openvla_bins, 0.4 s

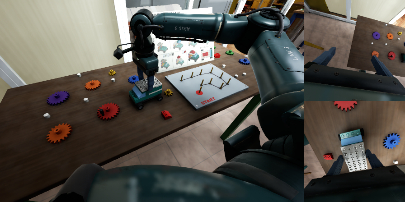R -26 -75 496, 0 69 72, -51 -62 59, 69. L -509 4 76, -25 21 94, 90 -31 31, 110. Base. Head -26 46. Camera 397, 0 -70 -72

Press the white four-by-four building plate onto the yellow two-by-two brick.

124 124 121 128 128 128 158 128 128 128 128 128 128 255 128 128 128 128 128
